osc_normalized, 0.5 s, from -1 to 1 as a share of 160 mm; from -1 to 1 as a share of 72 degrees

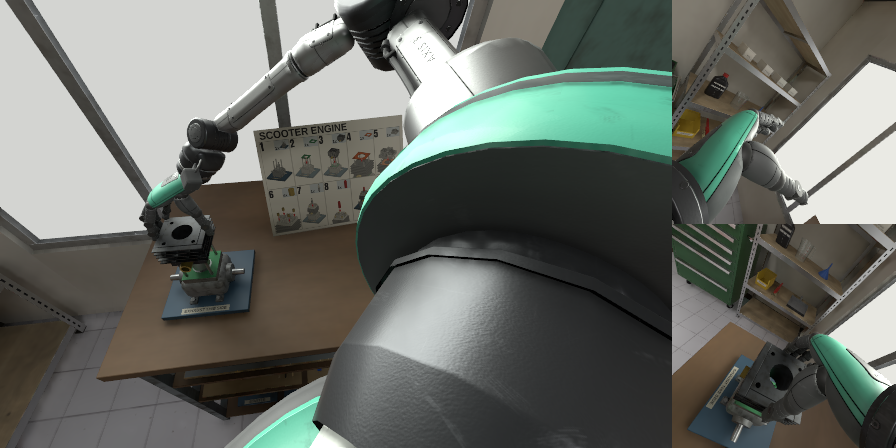R 524 -184 208, -6 14 -99, 73 69 5, 87, tips 15 -6 125, 21 97 125, 4 96 126, -12 96 122, -27 88 110. L 403 386 517, 63 -77 -10, -78 -61 -14, 96, tips 15 12 123, 21 -106 124, 4 -106 125, -13 -107 122, -28 -104 102. Base. Head -54 48. Camera 48 -65 643, 39 -55 -74, -81 -58 0

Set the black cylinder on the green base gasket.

[0.000, -0.001, -0.040, 0.000, 0.000, 0.000, -0.51, 0.002, 0.000, -0.006, -0.004, -0.006, -0.008, 0.000, 0.000, 0.000, 0.000, 0.000, 0.000, 0.000, 0.005, 0.004, -0.001, -0.001, -0.040, 0.000, 0.000, 0.000, -1.00, 0.000, 0.000, 0.000, 0.000, 0.000, 0.000, 0.000, 0.000, 0.000, 0.000, 0.000, 0.000, 0.000, 0.000, 0.000, 0.000, 0.000, 0.000, 0.000, 0.000]
